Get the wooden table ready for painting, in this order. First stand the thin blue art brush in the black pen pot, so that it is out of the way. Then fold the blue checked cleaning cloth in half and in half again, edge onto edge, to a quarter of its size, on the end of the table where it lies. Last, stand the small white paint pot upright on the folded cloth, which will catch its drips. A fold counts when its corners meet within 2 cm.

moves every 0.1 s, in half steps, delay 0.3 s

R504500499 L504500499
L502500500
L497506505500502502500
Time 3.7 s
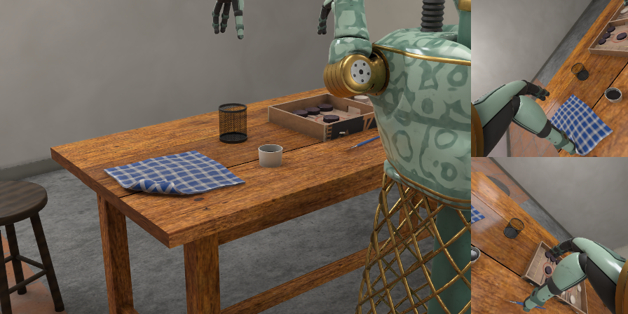C520 R557557641500600500455500590081t513490603i518589604m503590605e624517627 L495547593500600500544500410081t513510603i518411604m503411605e555512579

L489518514498504502500
L481530526498506502500e481502506
L472542536499508504500e476502503
L470552547499508506500e471504506
L470564557499510506500e467508509
L474574566502510508500e461510510
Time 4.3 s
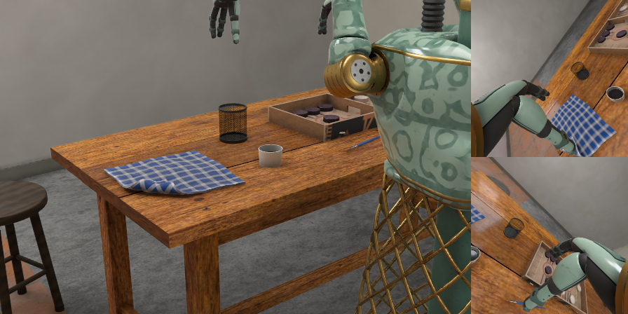C520 R558557641500600500455500589081t513490603i518589604m503590605e624517627 L491552597499600499541499409081t513510603i518411604m503411605e551512579

L480582573504510507500e457514509
L489588580505510507500e453516509
L502590583507508507500e451518510
L515588585507504505500e451520508
L528582582507502505500e450524506
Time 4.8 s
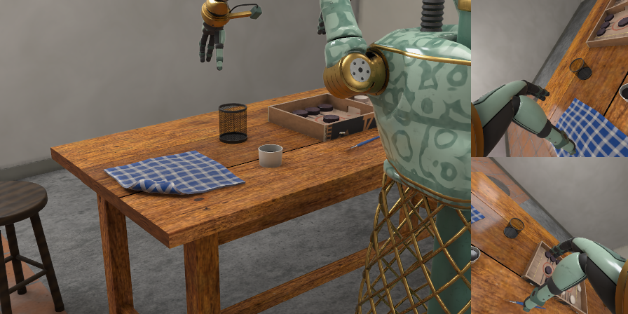C520 R557557641500600500455500589081t513490603i518589604m503590605e625517627 L483572615493600500532502405081t513510603i518411604m503411605e541515582

L540572578509498502500e452526503
L548560570508496500500e452528503
L555548561506494499500e453528501
L559536550504490497500
L559522539503488495500e461530498
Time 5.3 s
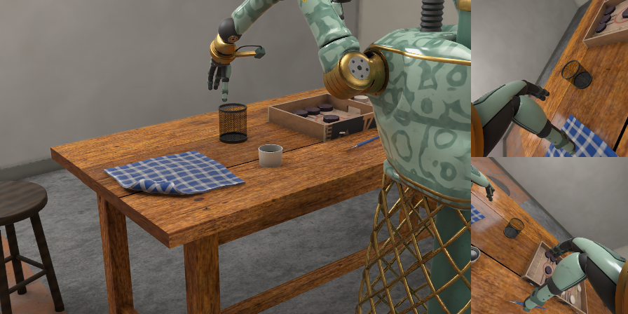C520 R558557641500600500455500589081t513490603i518589604m503590605e625517627 L489595638490599506530508405081t513510603i518411604m503411605e529521582

L554510528501490494500e467528498
L551500519498490492500e469526498
L547494509496490493500e471524496
L541490502495492493500e475524495
L532486498495492495500e479522496
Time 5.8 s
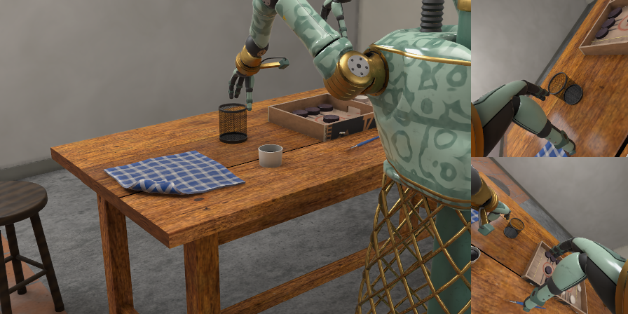C520 R557557641500600500455500589081t513490603i518589604m503590605e625517626 L503601650493600506539509408081t513510603i518411604m503411605e519527581

L526484497495494495500e481518498
L519486494495496495500e485514499
L513488495e490512500
L509492496498498498500e494510501
hold
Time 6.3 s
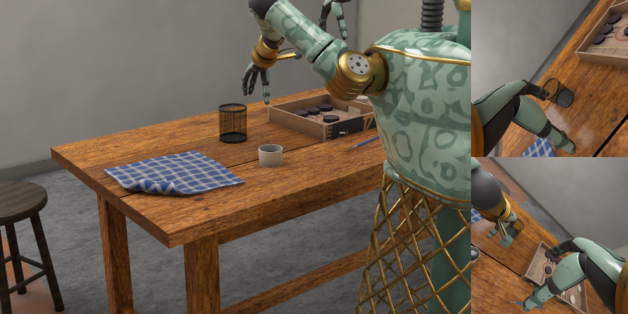C520 R558557641500600500455500589081t513490603i518589604m503590605e625517627 L512598650499600501546502411081t513510603i518411604m503411605e513531578

L504500497
hold
hold
hold
hold
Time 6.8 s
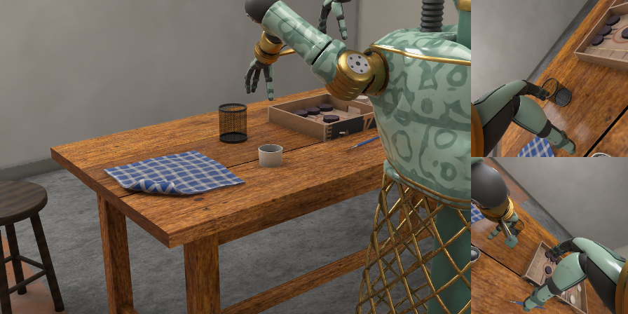C520 R558557641500600500455500589081t513490603i518589604m503590605e625517627 L513597650500600500548500412081t513510603i518411604m503411605e513532578

hold
L505500497
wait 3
Lm500502500
Li498500500m500517498
Li496500500m500540486
Li496500500m501547466
Li497500500m502534461
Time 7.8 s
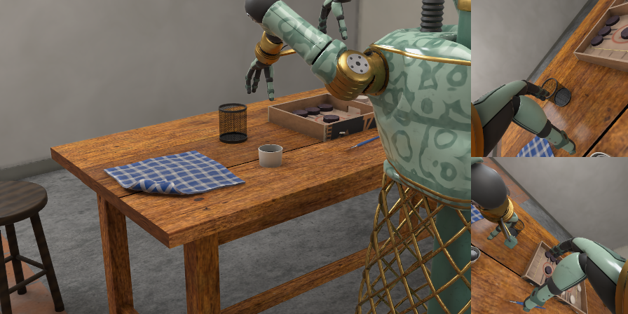C520 R558557641500600500455500589081t513490603i518589604m503590605e625517627 L513597649500600500548500412081t513510603i517411604m503415605e513532578

hold
Lm501503488
Lm500500496
Lt500499500i500501500m500500498
R511500502 L510500500t500492501i500508501
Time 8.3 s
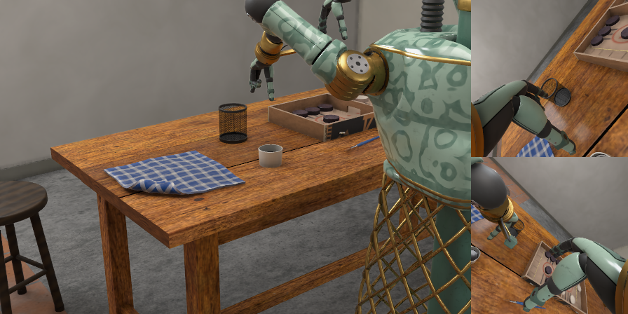C520 R558557641500600500455500589081t513490603i518589604m503590605e625517627 L513597649500600500548500412060t513510603i513411604m505464564e513532578

R524500508500502500500 L518504500t500489497i500513494
R547500519500504500500 L533510502502498500500t500486491i500515488
R569500531500506500500 L550516504502496500500t500487487i500512487
R585500538500506502500 L565520508500494498500t500489489i500510492
R592500543500506500500 L575524510500492498500t501489494i501510497
R594500543500508498500 L577526509502492498500t501490498i501511500e536508548
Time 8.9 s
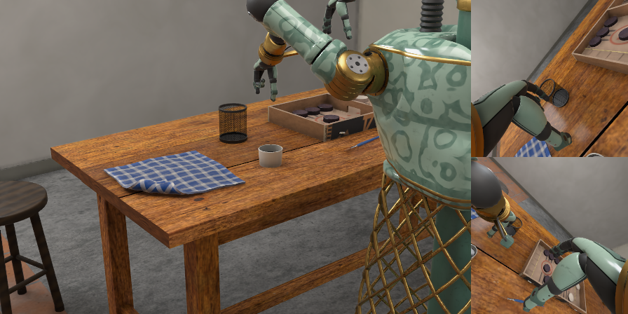C520 R564557644500600500457500590081t513490603i518589604m503590605e633517629 L518598650500600501549500413038t513496599i513428596m505463562e516531581

R592500543500508498500 L577526509502492498500t500495499i500505500e536512548
R590500541502508500500 L577526507502492498500i500504500
R592500541502508500500 L577526507502494498500
R592500541500508498500 L577526509502494498500t500499500
R592500541500508498500 L577526509502492498500t501496500i500501500
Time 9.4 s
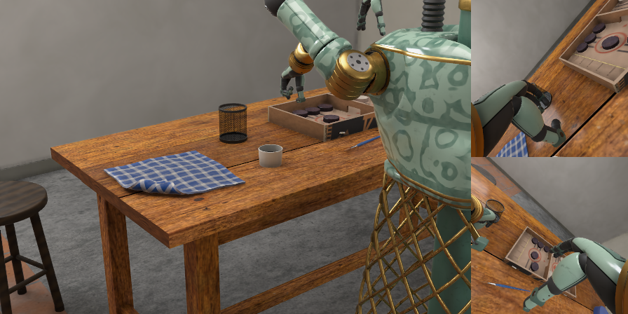C520 R589557657500600499463500593081t513490603i518589604m503590605e656523633 L538605653502600501555500416018t514483591i514441592m505463562e527531594

R587500540502508498500 L575526508502492498500t501496500
R580500535502506498500 L573526508504494497500t500498499i500504499
R560500527500506498500 L573528508504494497500t500501500i500501500e551536531
R538498517e513526506 L573532506502494498500t500498499i500503499e549548531
R518498507e505518507 L564542506502494498500t500499500i500498500e541560531
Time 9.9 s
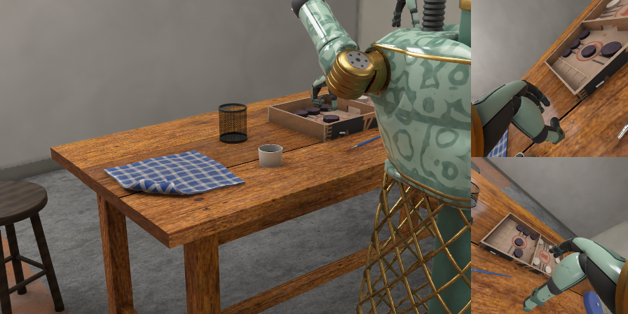C520 R614558668499600500470500595081t513490603i518589604m503590605e673535632 L560612657503600502560500420014t514479590i514443592m505464562e543536604

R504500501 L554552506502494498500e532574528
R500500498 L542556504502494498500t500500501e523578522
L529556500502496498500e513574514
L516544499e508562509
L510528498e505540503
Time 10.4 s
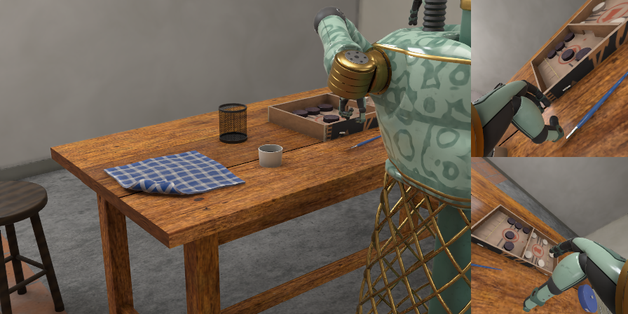C520 R622558672500600499471501596081t513490603i518589604m503590605e675538632 L578624659504600504565500424012t514478590i514443591m505464562e553553612

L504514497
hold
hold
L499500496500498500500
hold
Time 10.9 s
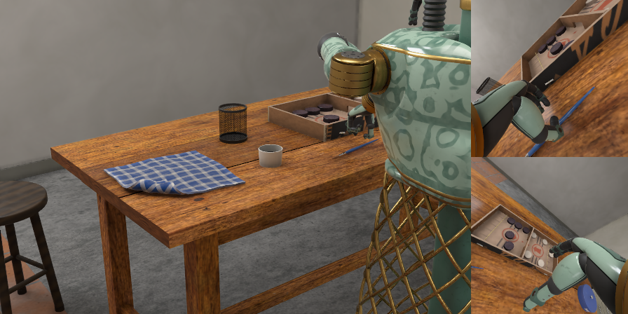C520 R622558672500600500471500596081t513490603i518589604m503590605e675538632 L581633660505600504566500425012t514478591i514443591m505464562e554562613

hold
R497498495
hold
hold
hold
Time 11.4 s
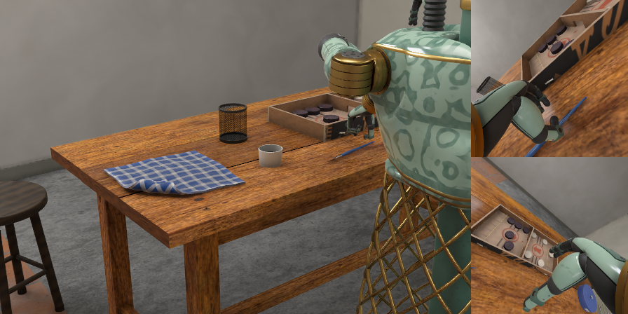C520 R622558672500600499471501596081t513490603i518589604m503590605e675538632 L582633660505600504567500426012t514478591i514443591m505464562e554562613

L491500487e488508500
L480500473498498500500e473506499
L466500454496494503500e463500497
L455500438497492505500
L450502430495492505500
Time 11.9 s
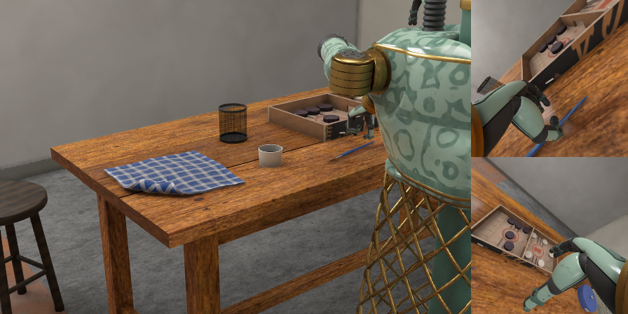C520 R621557672500600499471501596081t513490603i518589604m503590605e675538632 L580633658505600504567500426012t514478591i514443591m505464562e551562613

L452506432495492505500
L468518453497494505500
L486528478
L496526493
L499520496498500500500
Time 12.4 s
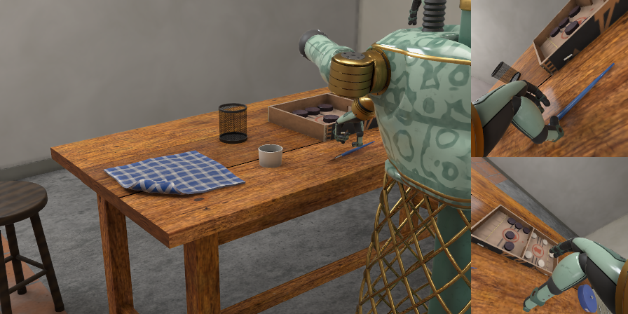C520 R621557672500600499471501596081t513490603i518589604m503590605e675538632 L569634642501600501572500430012t514478591i514443591m505464562e541559611

hold
hold
L500500498
hold
hold
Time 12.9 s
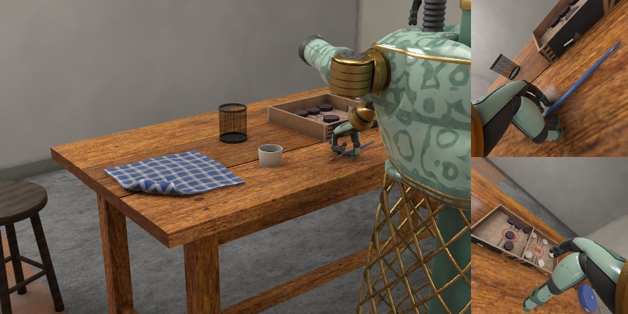C520 R621558672500600499471501596081t513490603i518589604m503590605e675538632 L568639641500600500572500431012t514478591i514443591m505464562e542562611

R499500496
hold
L497500496
L495500497
L495500497
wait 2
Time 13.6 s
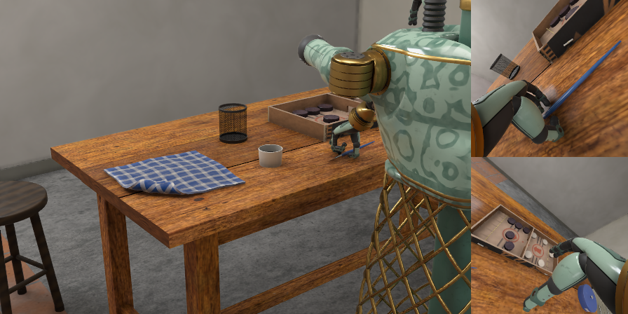C520 R621558672500600499471501596081t513490603i518589604m503590605e675538632 L568639641500600500572500431012t514478591i514443591m505464562e542562611

hold
Lt500495500i500505501
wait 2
Lt501498500i501505500
Li501505500
Lt501499500i501505500
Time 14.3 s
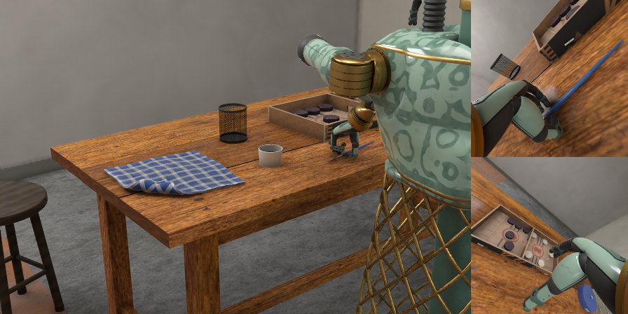C520 R621557672500600499471501596081t513490603i518589604m503590605e675538632 L567639641500600500572500431007t514474591i515447592m505464562e542562611

Lt500498500i500505500
Lt499497500i500505500
Lt500496500i500503500
Lt500499499i500501499
Lt501497497i501503497m500500498
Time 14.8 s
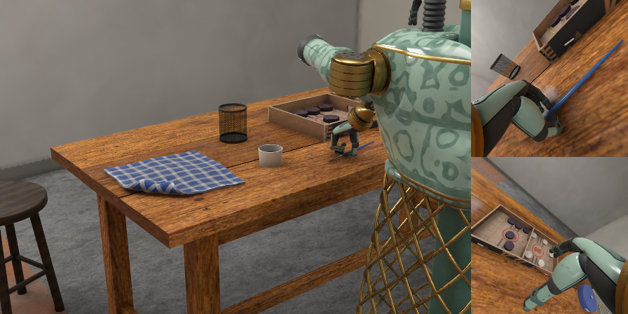C520 R621558672500600499471501596081t513490603i518589604m503590605e675538632 L567639641500600500572500431001t515472591i516453592m505464562e542562611

Lm500500497
L500496498t501496498i501505498
L500488498m500500497
L499482496i500504499
L499476496500502502500m500500497e496494499
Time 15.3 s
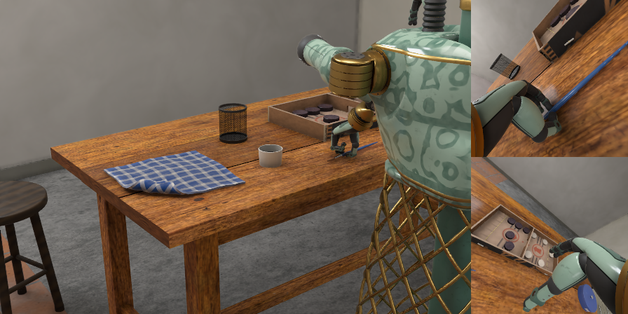C520 R621558672500600499471501596081t513490603i518589604m503590605e675538632 L567639641500600500572500431000t515471590i516454591m505464560e542562611

L492466502500506508500
L479450508499514515500
L463438518500520520500m500500498
L446436525499524525500
L434438529499524527500
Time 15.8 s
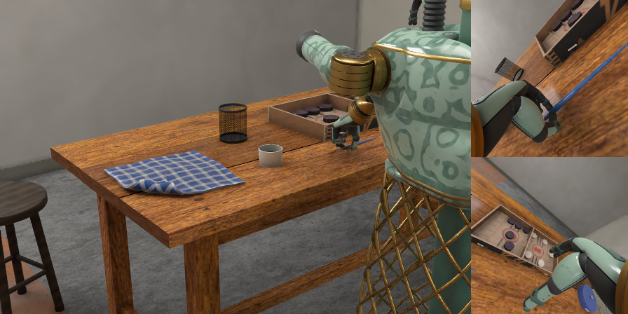C520 R621557672500600499471501596081t513490603i518589604m503590605e675538632 L566632641496600499569502428000t515472590i516455592m505463556e540556610

L433438532500524529500
L431440532500524529500e473464475
L431444532499526527500
L427448533497526527500
L425452533498526529500
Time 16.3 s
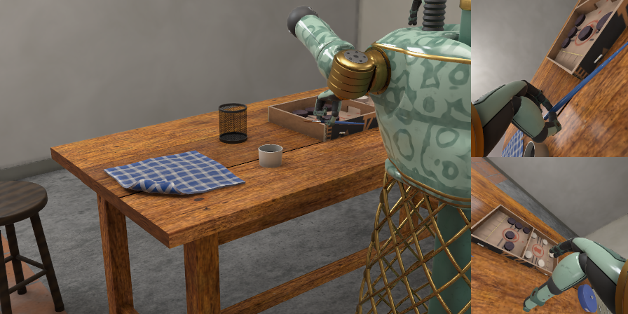C520 R621558672500600499471501596081t513490603i518589604m503590605e675538632 L550615650472596502549516415000t515472590i516455592m505463555e533542604

L425454533500526529500
L423458534499524527500
L421460534499524527500
L420462536500526529500
L420464536500526529500
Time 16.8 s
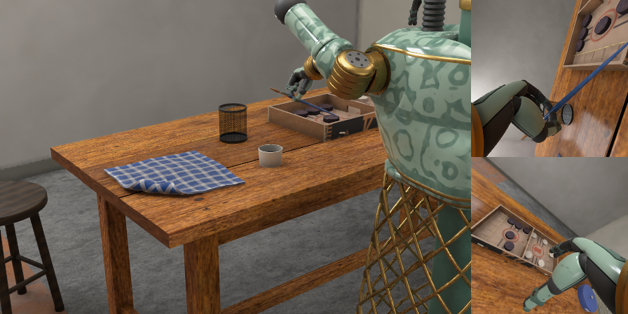C520 R621557672500600499471501596081t513490603i518589604m503590605e675538632 L529601660450586510522523405000t515472590i516455592m505463555e526535596

L419466534499526527500
L419466534499526527500
L417464535499526527500
L417464535499524527500
L419464534501524526500
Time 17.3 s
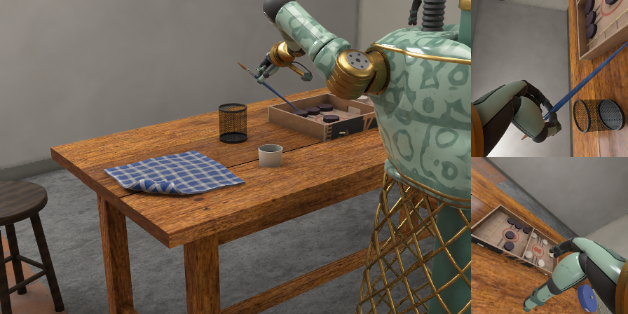C520 R621558672500600499471501596081t513490603i518589604m503590605e675539632 L506590671434572522492523403000t515472590i516455592m505463555e520535591

L421466534501524526500
L423470532499524525500
L438474527500520520500
L460480516501514514500
L479488506502508508500
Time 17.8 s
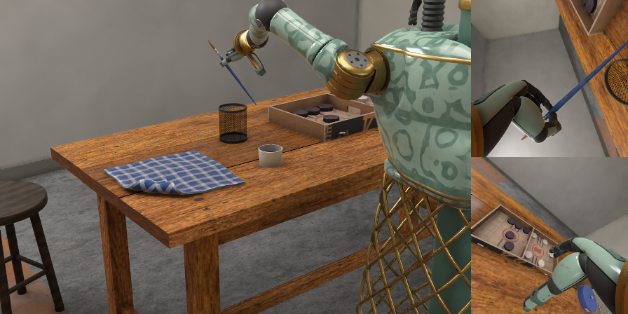C520 R621557672500600500471500596081t513490603i518589604m503590605e675539632 L483580681425554538465516408000t515472590i516455592m505463555e518541593

hold
L501500496500500502500
hold
hold
L505516493
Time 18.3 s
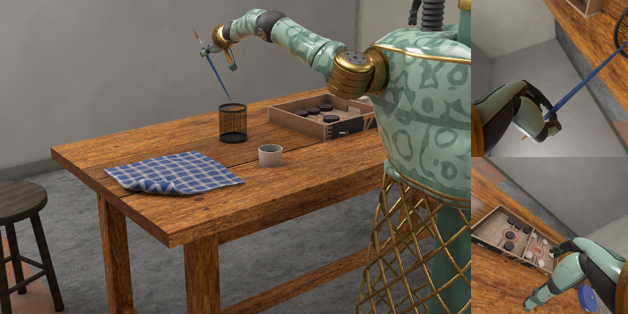C520 R621557672500600499471501596081t513490603i518589604m503590605e675539632 L475576686424547545455512412000t515472590i516455592m505463555e519546597

L509534492
L515558491
L521576492
L523582491e471578489
L521576492e482578489
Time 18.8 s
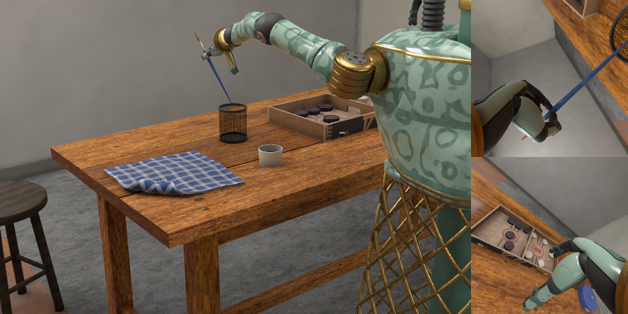C520 R621557672500600499471501596081t513490603i518589604m503590605e675539632 L476581686424547545455512411000t515472590i516455592m505463555e515550595

Re495498503 L513558491e493562497
L511540494e502544500
L511530496e505542503
L509524496e506540501
L503514493
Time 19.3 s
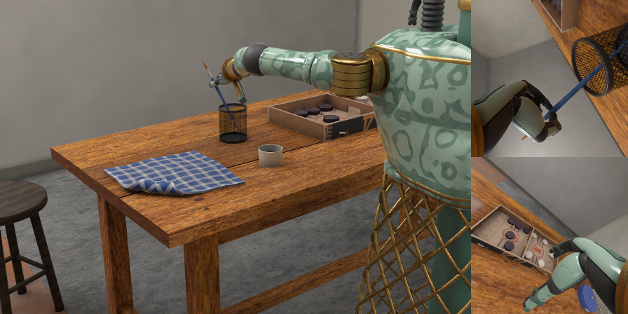C520 R621557672500600499471501596081t513490603i518589604m503590605e675539632 L481600685424547545455512411000t515472590i516455592m505463555e510566592

hold
L501500496
hold
Lt500497499m500499500
Lt500499500i500501500m500499500
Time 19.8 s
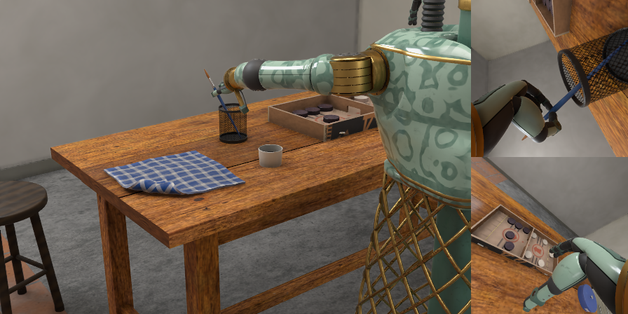C520 R621557672500600499471501596081t513490603i518589604m503590605e675539632 L482605685424547545455512411000t515472590i516455592m505463555e510571592

Lt500501500i500499500m500501500
Lt500502500i500498500m500501500
Lt500503499i500497499
Lt500505501i499496500
Lt499511501i498486500m500500503
Lt499510500i498486500m500500505
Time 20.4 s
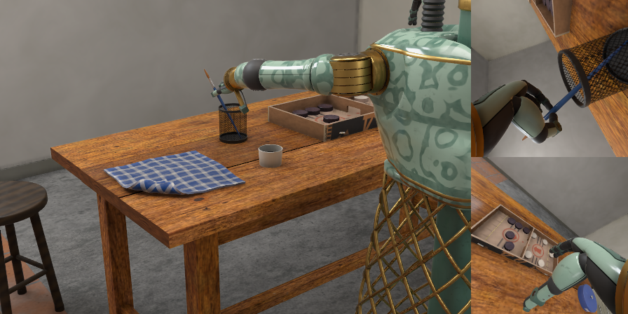C520 R621557672500600499471501596081t513490603i518589604m503590605e675539632 L482605685424547545455512411003t515474590i516453592m505464555e510571592

Lt499506499m500500505
Lm500500505
hold
L503498495
L505498493m500499501
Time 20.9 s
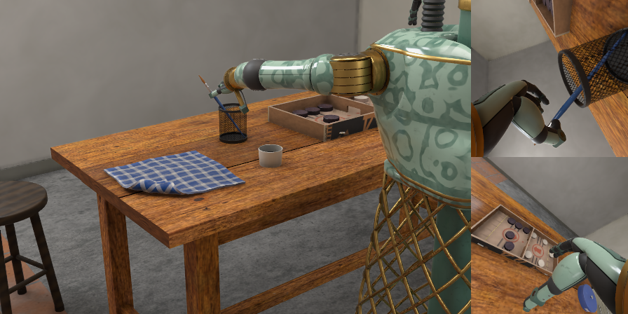C520 R621557672500600499471501596081t513490603i518589604m503590605e675539632 L482605685424547545455512411020t514484590i514438592m505464560e510571592

L508492490
L516484487
L529472480
L536462475
L532468475
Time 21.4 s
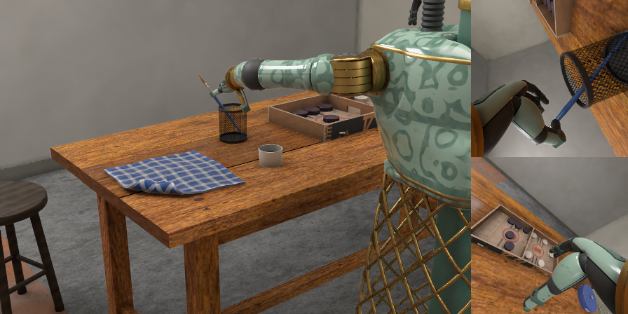C520 R621557672500600499471501596081t513490603i518589604m503590605e675539632 L484603684424547545455512411021t514484590i514438591m505463562e509570590

L521480484
L511490492
hold
hold
hold
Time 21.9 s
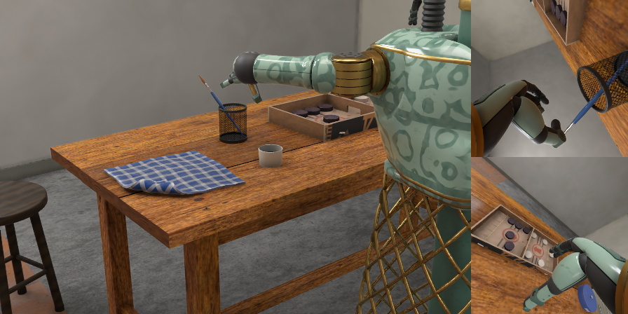C520 R621557672500600499471501596081t513490603i518589604m503590605e675539632 L490596679424547545455512411021t514484590i514438591m505463562e506566586

hold
Lt500501503i500497504m500500503
Lt500508510i500488511m499496518
Lt501518513i501479512m498478536
Lt499523509i503478507m498456537
Lt500518504i505487502m499453524
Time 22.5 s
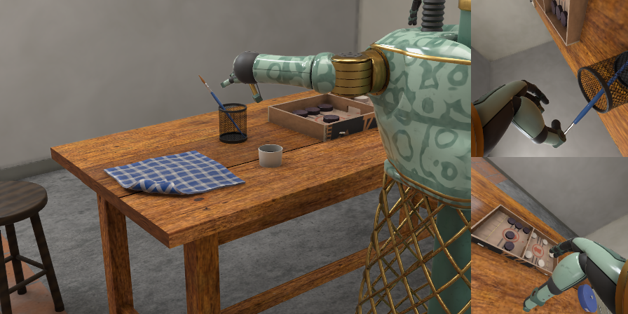C520 R621557672500600499471501596081t513490603i518589604m503590605e675539632 L490596680424547545455512411025t514486594i513433597m505463568e506566586

Lt499509500i504495500m500467507
Lt499504499i502499500m500484500
hold
hold
Lt500501500
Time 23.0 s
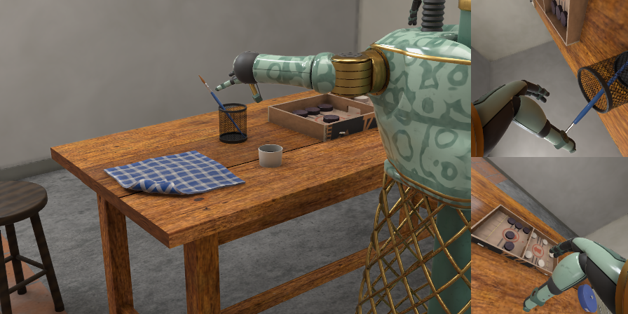C520 R621557672500600499471501596081t513490603i518589604m503590605e675539632 L490596680424547545455512411081t513509603i518411604m503413605e506566586

hold
L499500494t500489501i500510501m500506500
L495502485501496496500t500483501i500516501m500512500
L488506472500492490500i500514501m500512500
L480510453501486484500t500488500i500512500m500512500
L472514438502480477500t500494500i500505500m500512500
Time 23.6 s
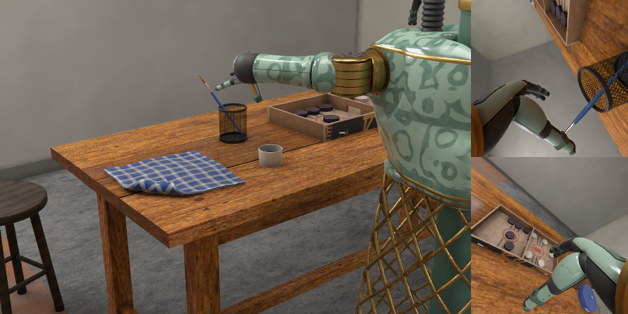C520 R621557672500600499471501596081t513490603i518589604m503590605e675539632 L490596679424547545456513411077t512505604i518417605m503414605e505566585

L466518429501476475500t500494500i500504500m500511500
L465518427501476473500t500495500i500504500m500505500
L465518427501476473500t500499500i500501500m500499500
L465520427501476473500t500495500i500504500m500501500
L465520425501476473500t500501500i500501500m501500500
